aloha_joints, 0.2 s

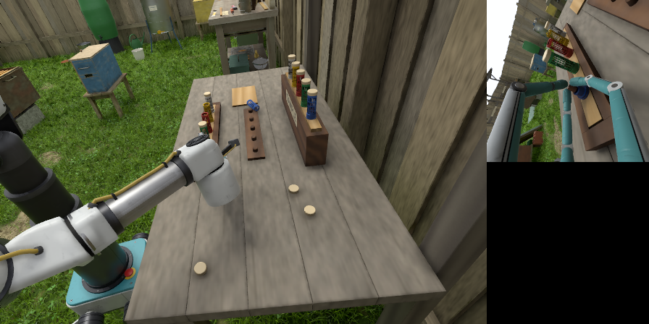R joints 28 39 -43 91 115 -62 101, 495 -1 861, -6 95 -32, -1 -32 -95, 7, tips 0 -7 198, 10 4 199, -11 5 199. Torso joints 427. Base. Camera 517 -665 1316, 11 77 -63, 96 -24 -12
[0.491, 0.674, -0.748, 1.592, 2.012, -1.083, 1.761, 0.04, 0.000, -0.007, 0.198, 0.010, 0.004, 0.199, -0.011, 0.005, 0.199, 0.427, 0.000, 0.000, 0.000]

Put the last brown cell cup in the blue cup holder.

[0.491, 0.674, -0.745, 1.580, 2.018, -1.091, 1.752, 0.00, 0.000, -0.007, 0.198, 0.006, 0.004, 0.198, -0.006, 0.004, 0.198, 0.427, 0.000, 0.000, 0.000]
